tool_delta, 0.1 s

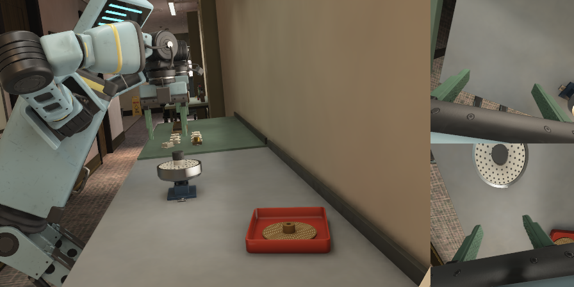R -130 141 1000, -1 100 0, 99 1 13, 70. L -131 129 1468, 0 100 0, 27 0 -96, 110. Base. Camera 333, -2 17 98, 100 9 0

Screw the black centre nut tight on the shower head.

done
